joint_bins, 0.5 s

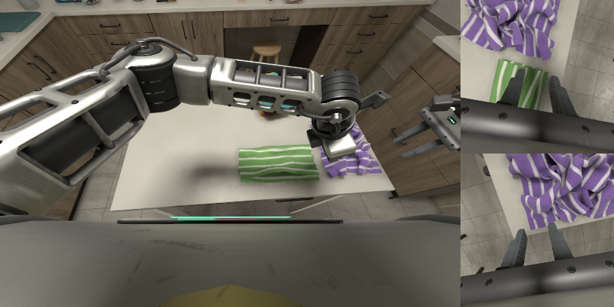R joints 100 97 -109 104 -86 81 -87, 316 -476 970, -1 13 -99, 100 5 0, 34. L joints 78 -16 -94 83 -109 61 17, 302 -264 975, 3 -48 -88, -100 -8 1, 39. Torso joints 477. Base. Head 0 62. Camera 104 0 1331, 47 0 -88, 0 -100 0

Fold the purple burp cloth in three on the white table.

112 125 115 123 112 99 127 80 100 123 113 119 86 87 149 96 128 128 128 128 128 128
